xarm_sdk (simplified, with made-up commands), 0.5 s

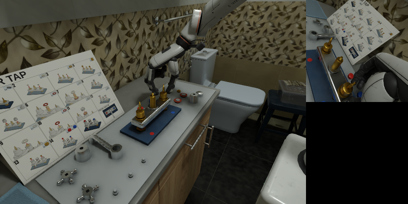R 638 5 106, 0 1 -100, 71 70 1, 29, tips 21 40 176, 33 91 178, 9 91 178, -14 57 94, -30 55 85. Base. Camera 192 515 453, 60 -61 -52, -72 -69 -2
arm.set_servo_cartesian([638.1, 5.3, 106.1, 179.4, -0.3, 134.6])
arm.set_gripper_position(183)
arm.move_thumb(21.5, 40.4, 176.3)
arm.move_index(33.2, 90.9, 178.0)
arm.move_middle(9.2, 91.3, 177.7)
arm.move_ring(-13.8, 56.7, 94.0)
arm.move_little(-30.4, 55.1, 84.6)
base.move(0.0, 0.0, 0.0)

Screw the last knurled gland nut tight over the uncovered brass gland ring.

arm.set_servo_cartesian([618.2, 20.6, 105.7, 179.3, 0.0, 134.5])
arm.set_gripper_position(190)
arm.move_thumb(22.2, 41.2, 176.5)
arm.move_index(33.6, 91.8, 178.1)
arm.move_middle(9.2, 92.1, 177.6)
arm.move_ring(-13.8, 56.7, 93.9)
arm.move_little(-30.3, 55.2, 84.2)
base.move(0.0, 0.1, 0.0)
